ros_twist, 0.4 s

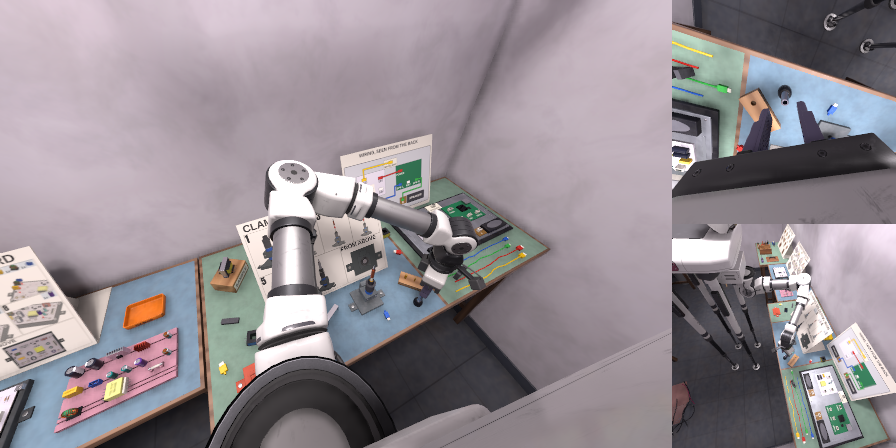R 473 -368 97, 0 1 -100, -62 79 0, 36. Base. Camera 247 -24 681, 67 -21 -71, -30 -95 0

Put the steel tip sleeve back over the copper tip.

twist: {linear: {x: -0.002, y: 0.000, z: -0.034}, angular: {x: 0.01, y: -0.01, z: 0.00}}
gripper: {position: 0.036}
cmd_vel: {linear: {x: 0.000, y: 0.000}, angular: {z: 0.000}}
